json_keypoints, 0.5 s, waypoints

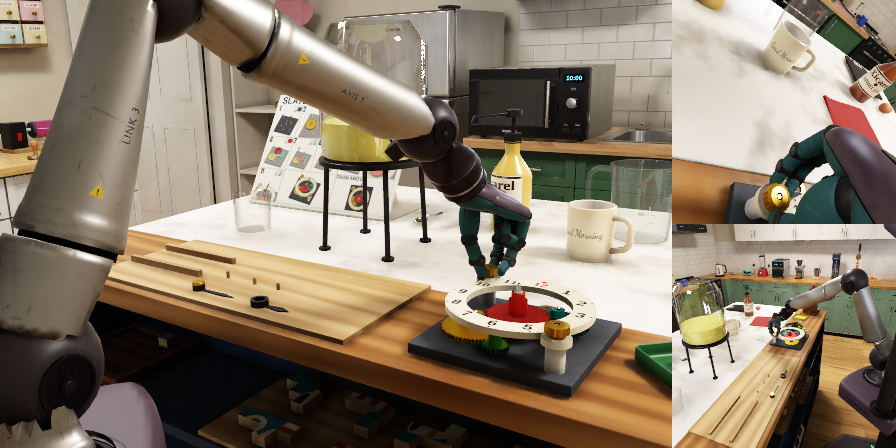R 606 237 70, 5 2 -100, 96 28 5, 16, tips 10 29 123, 23 61 125, 6 59 125, -10 43 56, -22 41 51. Base. Camera 187 -543 359, 24 94 -25, 97 -26 -3
{"arm": {"points": [599.8, 235.1, 190.2, 588.6, 232.2, 69.4, 623.1, 242.2, 71.4], "thumb": [10.2, 29.1, 123.4], "index": [23.3, 60.8, 125.0], "middle": [5.9, 59.2, 125.0], "ring": [-10.3, 42.8, 55.7], "little": [-21.9, 41.5, 51.0]}, "base": [0.0, 0.0, 0.000]}

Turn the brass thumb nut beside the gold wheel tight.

{"arm": {"points": [599.4, 237.8, 190.1, 595.1, 237.9, 69.8, 615.7, 238.2, 70.8], "thumb": [23.1, 62.2, 109.4], "index": [20.6, 45.3, 118.6], "middle": [5.1, 43.7, 117.3], "ring": [-10.4, 43.1, 55.3], "little": [-21.2, 40.6, 52.0]}, "base": [-0.1, 0.1, 0.000]}
